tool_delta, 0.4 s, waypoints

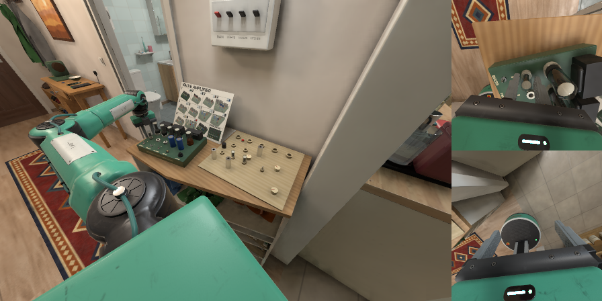R 508 317 73, 0 100 0, 62 0 -79, 110. L -436 482 721, 0 100 1, 74 -1 67, 29. Base. Head 52 40. Camera 567, 0 64 77, 100 0 0

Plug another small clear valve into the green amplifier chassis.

R500500500500500500500 L494504422500500500500 B500500500
